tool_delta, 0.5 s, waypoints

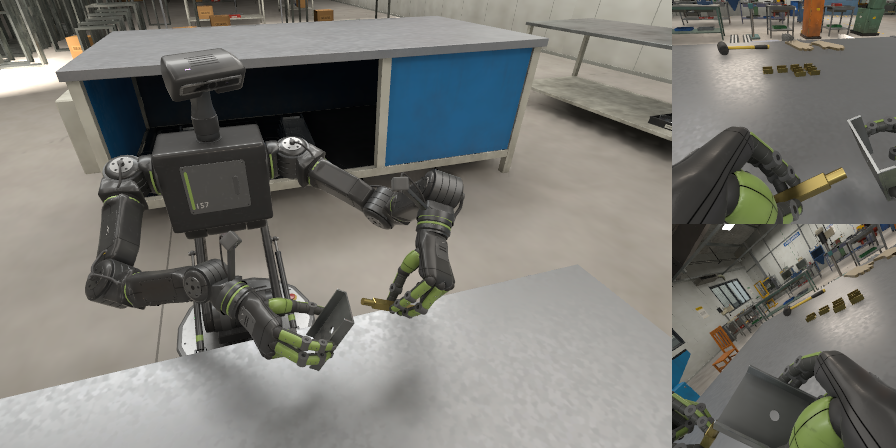R -27 489 420, 95 29 10, 13 -9 -99, 70, tips 15 5 125, 24 90 125, 7 90 125, -10 42 56, -22 42 51. L 101 485 468, -56 80 -22, -33 2 94, 9, tips 15 -29 124, 24 -52 126, 6 -53 125, -10 -43 56, -22 -42 51. Camera 591, -1 56 83, 100 1 0

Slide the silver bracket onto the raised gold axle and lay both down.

R546473532495501501486t503522499i499490500m500489499r500500500l500500500 L500500500500500500491t505478493i496514494m499507497r500500500l500500500
